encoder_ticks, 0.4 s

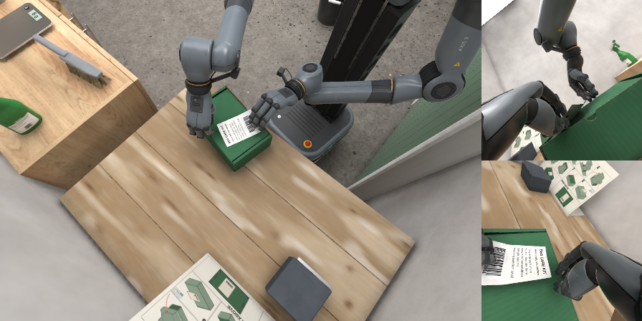R joints 42 12 -34 76 32 -75 5, 640 -16 97, -14 -10 -99, 79 59 -17, 11, tips 16 34 123, 25 61 125, 6 60 124, -14 61 121. L joints 2 27 -53 94 -85 -55 111, 526 61 96, 82 3 -58, -58 -2 -82, 0, tips 17 -38 123, 24 -53 124, 6 -50 125, -13 -47 120. Torso joints 710. Base. Camera 783 318 754, -20 -27 -94, -76 65 -2
2523,2189,1657,2915,2417,1197,2108,11,16,34,123,25,61,125,6,60,124,-14,61,121,2073,2355,1450,3119,1080,1420,3307,0,17,-38,123,24,-53,124,6,-50,125,-13,-47,120,710,0,0,2048

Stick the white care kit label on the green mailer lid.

2489,2277,1716,3030,2520,1120,1975,11,17,33,123,24,61,125,6,60,125,-14,61,121,2068,2350,1462,3164,1108,1425,3242,0,18,-46,120,24,-49,122,6,-47,123,-13,-47,120,710,0,0,2048
